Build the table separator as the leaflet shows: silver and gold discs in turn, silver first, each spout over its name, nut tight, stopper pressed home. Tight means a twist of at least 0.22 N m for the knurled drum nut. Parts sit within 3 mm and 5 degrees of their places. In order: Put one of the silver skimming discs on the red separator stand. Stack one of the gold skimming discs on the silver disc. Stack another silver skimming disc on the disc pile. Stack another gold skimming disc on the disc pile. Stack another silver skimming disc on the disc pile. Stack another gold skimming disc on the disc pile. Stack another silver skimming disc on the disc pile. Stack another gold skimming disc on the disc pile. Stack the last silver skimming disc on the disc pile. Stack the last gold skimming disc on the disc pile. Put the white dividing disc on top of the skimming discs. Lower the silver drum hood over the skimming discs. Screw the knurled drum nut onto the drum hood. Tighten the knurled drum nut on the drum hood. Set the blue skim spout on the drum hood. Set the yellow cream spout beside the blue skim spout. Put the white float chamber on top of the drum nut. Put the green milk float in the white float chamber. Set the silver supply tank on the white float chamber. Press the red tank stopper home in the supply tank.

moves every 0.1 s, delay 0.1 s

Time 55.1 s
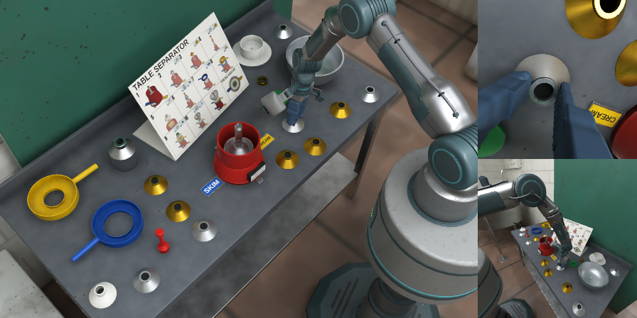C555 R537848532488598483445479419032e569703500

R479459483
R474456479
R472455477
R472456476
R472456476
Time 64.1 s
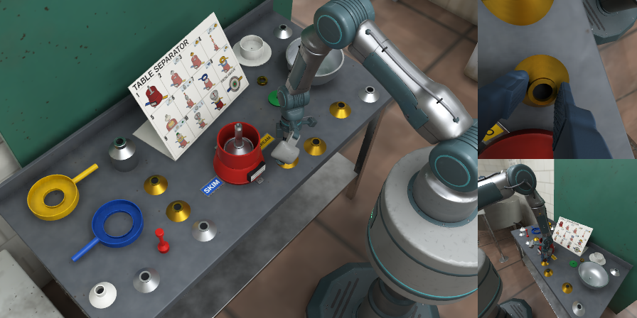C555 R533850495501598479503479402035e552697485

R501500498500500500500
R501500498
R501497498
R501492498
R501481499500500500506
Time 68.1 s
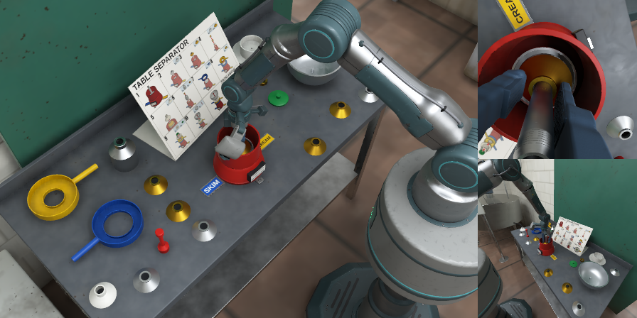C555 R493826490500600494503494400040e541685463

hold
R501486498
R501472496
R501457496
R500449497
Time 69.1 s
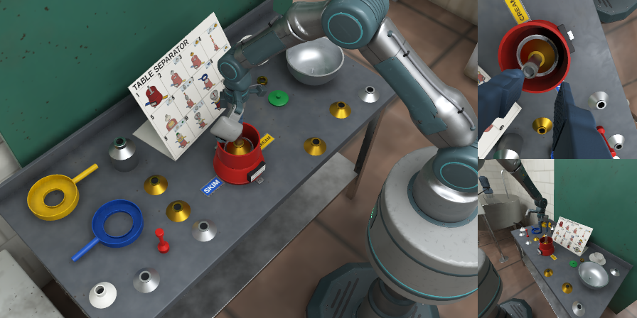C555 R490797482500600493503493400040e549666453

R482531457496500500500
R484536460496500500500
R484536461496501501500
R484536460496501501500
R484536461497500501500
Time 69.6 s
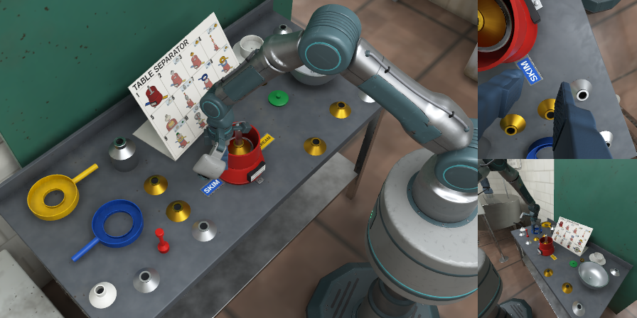C555 R480814460501599487502487401040e537677445

R484536461497500501500
R484535461497500501500
R484535461497501500500
R485533463497501501500
R487528469497500501500
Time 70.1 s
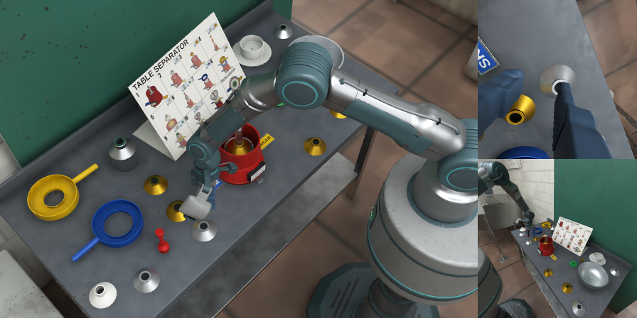C555 R470833439502598482501482402040e525694436

R491520478
R496510489
R499502496
R501498500
hold
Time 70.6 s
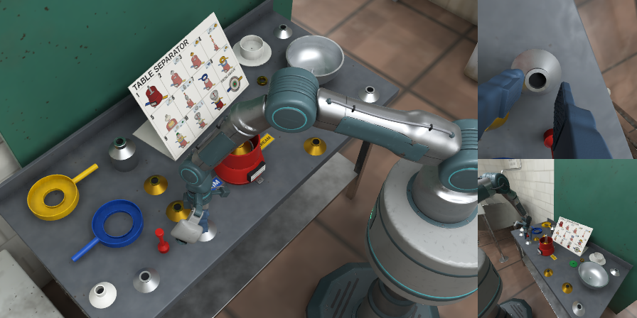C555 R466843428501598480501480402040e521703431

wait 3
R502498501
hold
hold
R501499501
hold
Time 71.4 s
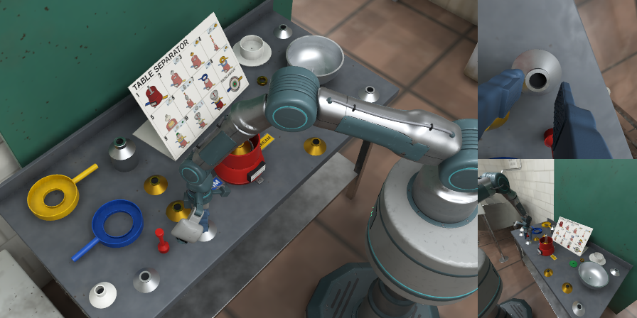C555 R466843429501598480501480402040e521703431

R502503501
R502512503499499501500
R502516504499498501500
R502513503
R501506501
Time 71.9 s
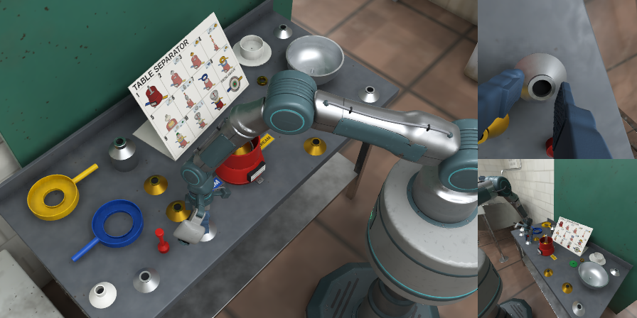C555 R466848430501598479503479402040e520707433

R501502502
R501499503
hold
hold
hold
R500499500500505500500
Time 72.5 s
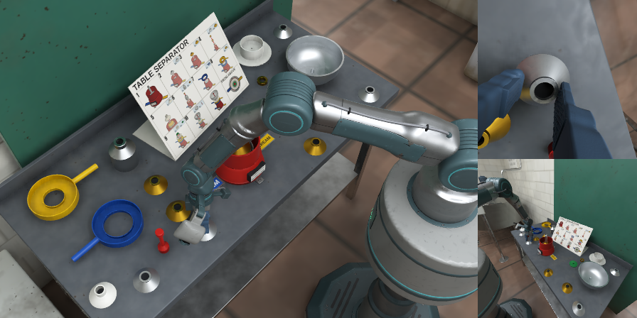C555 R466849431500598479503479402040e520709433

R500499500500511500495
R499499500500516500500
R499499500500519500500
R499500501500518500500
R499500501500514500500
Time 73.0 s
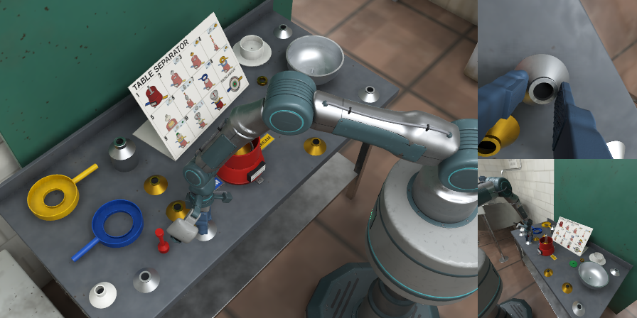C555 R465850431496598480482479404035e520708433

hold
R501499500500502501494
hold
hold
hold
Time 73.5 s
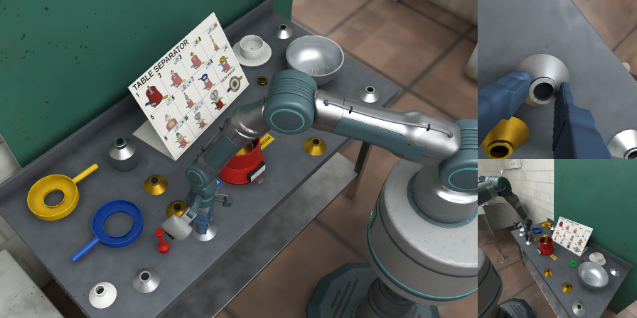C555 R465850431493598481469480407032e520707433

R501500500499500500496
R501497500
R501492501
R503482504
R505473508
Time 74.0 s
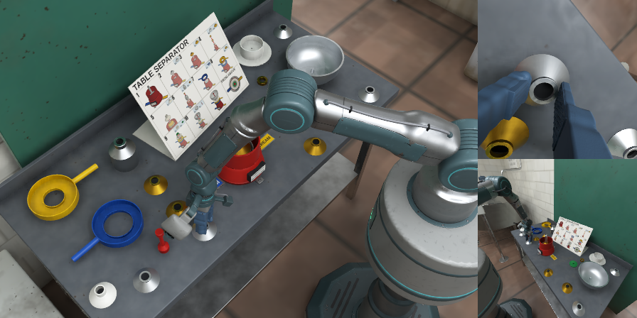C555 R465849431494598480469479407032e521706433

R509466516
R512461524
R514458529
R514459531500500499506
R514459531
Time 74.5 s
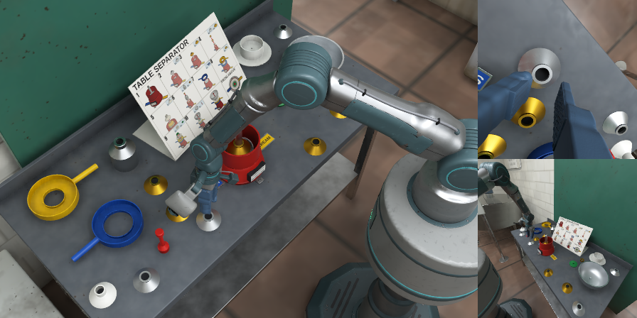C555 R469831440493598480469478407028e527691439

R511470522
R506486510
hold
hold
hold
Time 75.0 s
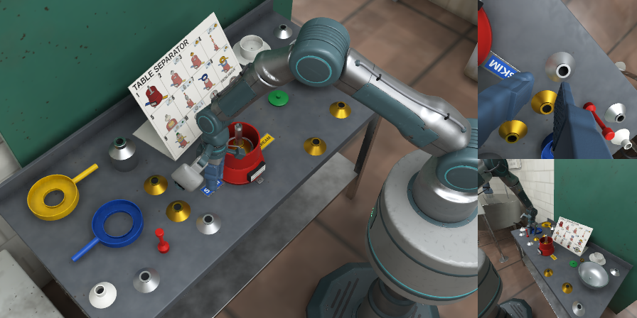C555 R473819450494598480469479407029e533682443

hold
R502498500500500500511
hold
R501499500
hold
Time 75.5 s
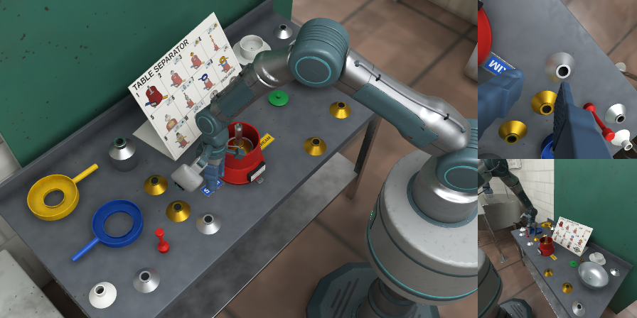C555 R473819450494598480469479407040e533682443

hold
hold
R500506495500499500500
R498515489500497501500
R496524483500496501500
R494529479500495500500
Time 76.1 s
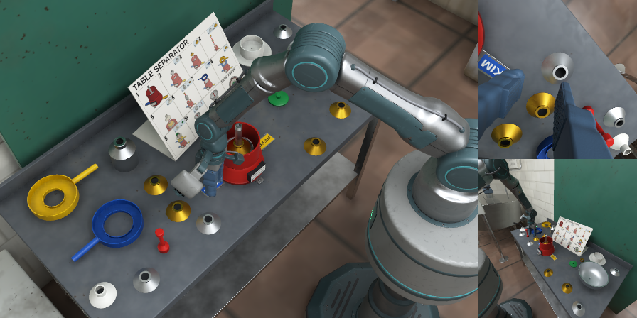C555 R472824447494598479472479406040e532684442

R494532477500494500500
R495531479500494501500
R496526484500495501500
R497519489500497501500
R500510494500498501500
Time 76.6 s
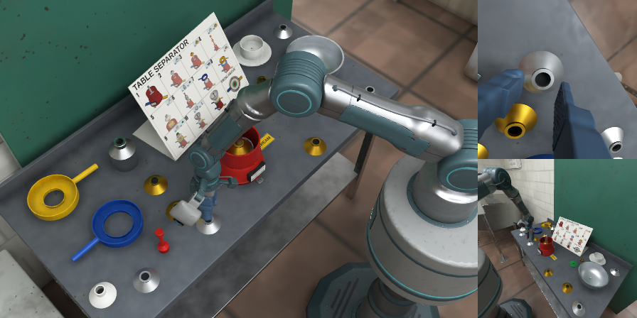C555 R469840436496598479481479404040e524698437

hold
hold
R501498501
R501500501
R501508502
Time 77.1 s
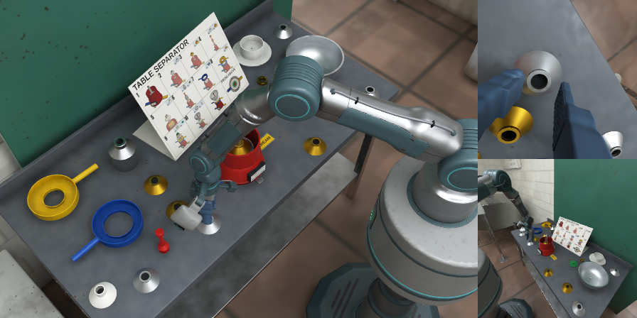C555 R469842435496598479482479404040e523700436

R500516502501501500500
R501516501
R501511501
R502504503
R502500504
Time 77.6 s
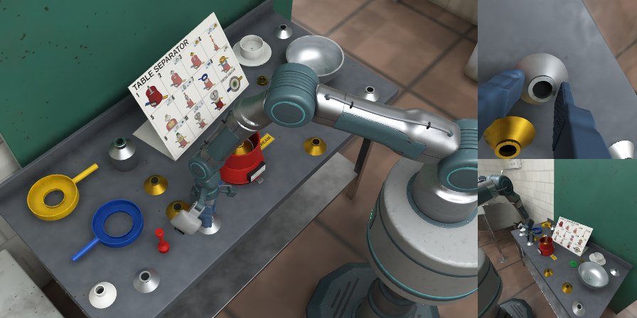C555 R468849436496598480481480404040e522706436

hold
hold
hold
R501500500500505500495
R500500501499510500500
R500501501499513500500
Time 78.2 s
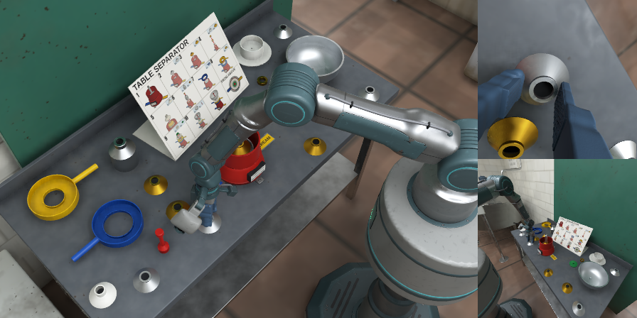C555 R468849437495598480479480404040e522706437

R499500501500512500500
R500500500500507500500
hold
hold
R501499500500500501492
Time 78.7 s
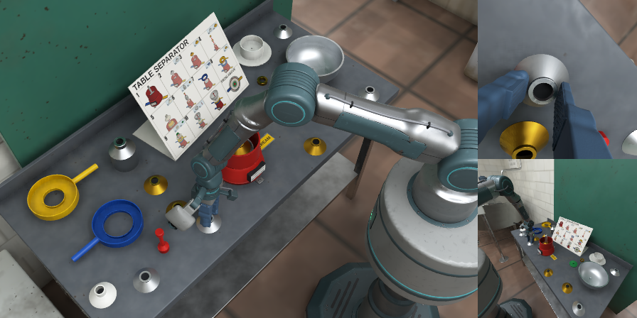C555 R468850437493598481464479409035e522706437

hold
hold
R502500500
hold
R502497500
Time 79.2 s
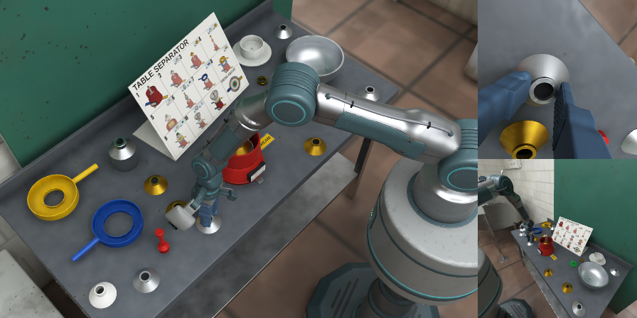C555 R468850437492598481464479409032e522706437

R502491501
R503480504500500500506
R505471509
R508462518
R512457525
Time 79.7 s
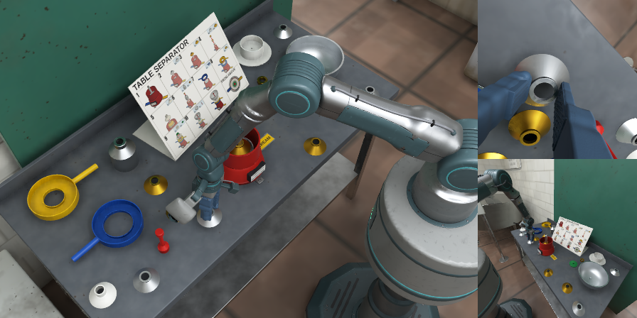C555 R469841439492598481464479409032e524699438

R514454529
R515454530
R515455530
R515455530
R515456531
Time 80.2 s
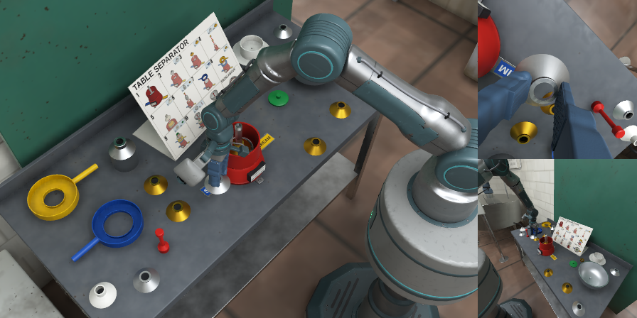C555 R476817455492598481464479409032e535681445

R515457533
R516459534
R517462536
R518470541
R519480544
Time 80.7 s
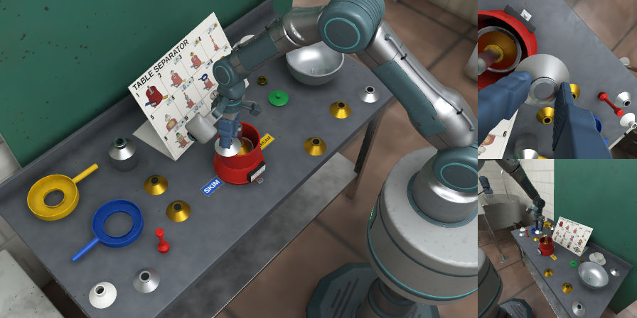C555 R484796473492598481464479409032e548667452

R518497541
R515511534
R510521520
R504522507
R501515499
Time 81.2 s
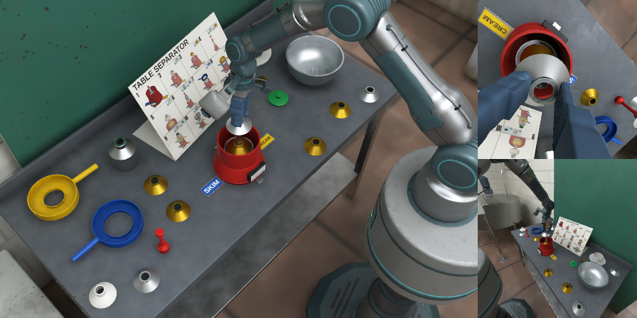C555 R491799491492598480464478409032e552669462

hold
R501499499
hold
hold
hold
R500498498
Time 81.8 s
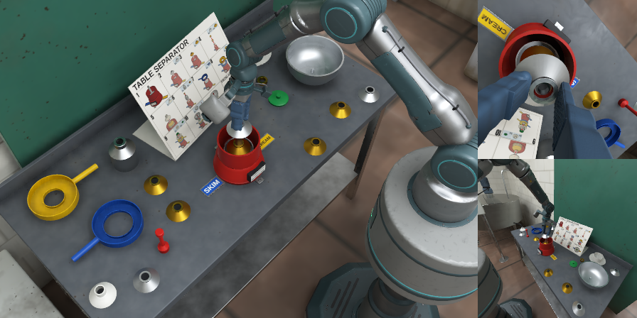C555 R491802491492598481464479409032e551672463

hold
R500499498
hold
hold
hold
R501503500
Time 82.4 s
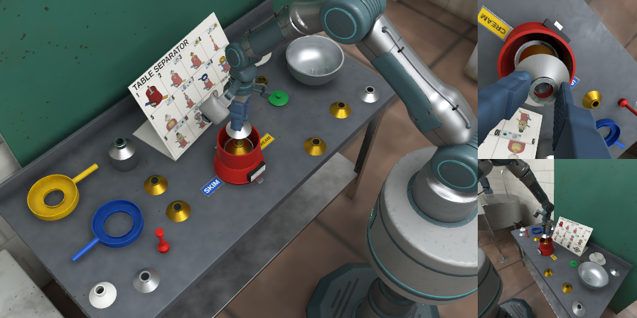C555 R491802490492598481464479409032e551672463

R500508500501500501500
R500514500
R500517499501500500500
R501523499504500499500
R501527499507500498500
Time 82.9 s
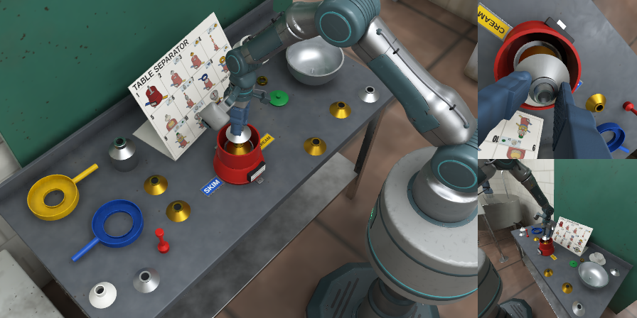C555 R491809491492598482464480409032e549675464

R501528498508500497500
R500526499507500497500
R500521499505500498500
R501514499503500500510
R501506499501500501508
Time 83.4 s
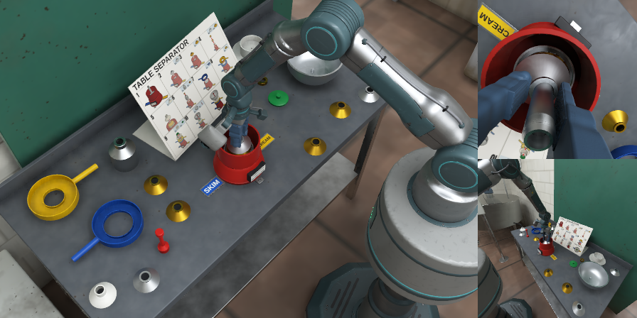C555 R491823491497600494463493407032e542683463

hold
hold
hold
hold
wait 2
R500487498
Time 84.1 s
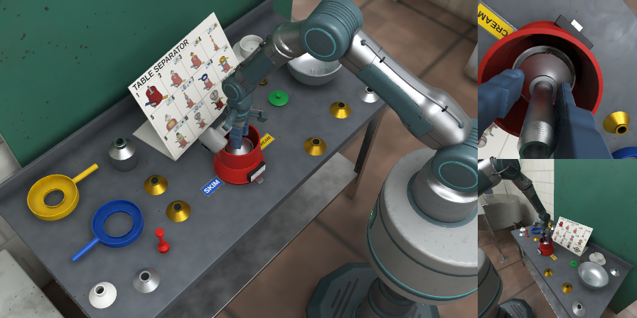C555 R491824491496600494463493407040e542684463

R500473496
R500458496
R499451496
R493450493
R486457486
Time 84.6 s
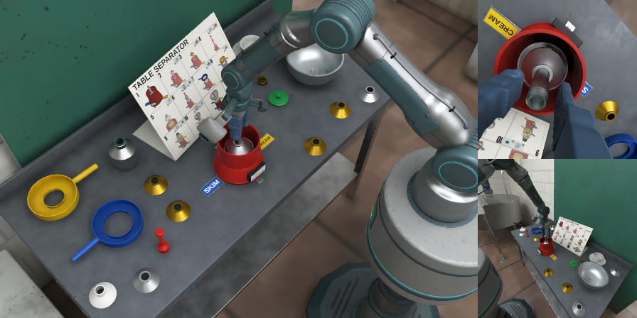C555 R490809489496600494463493407040e547673459

R475479476498500500500
R467502468497500500500
R464520465496500500500
R466527466496500501500
R469531469496500502500
